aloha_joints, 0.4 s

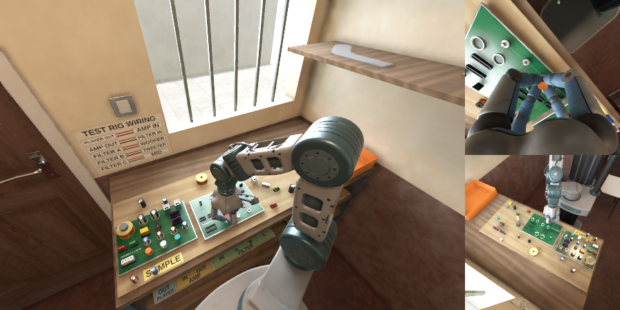R joints 65 -91 0 134 0 45 -65, 371 -37 73, 0 0 -100, -1 100 0, 13, tips 0 -15 156, 16 0 157, 0 17 157, -16 0 156. Torso joints 577. Base. Camera 15 124 717, 67 -35 -65, -46 -89 0
[1.141, -1.584, 0.006, 2.346, 0.001, 0.785, -1.141, 0.08, 0.000, -0.015, 0.156, 0.016, 0.000, 0.157, 0.000, 0.017, 0.157, -0.016, 0.000, 0.156, 0.577, 0.000, 0.000, 0.000]

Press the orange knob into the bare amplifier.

[1.135, -1.580, 0.047, 2.368, 0.002, 0.722, -1.139, 0.00, 0.000, 0.005, 0.144, -0.017, 0.000, 0.132, 0.000, -0.016, 0.133, 0.016, 0.000, 0.133, 0.577, 0.000, 0.000, 0.000]
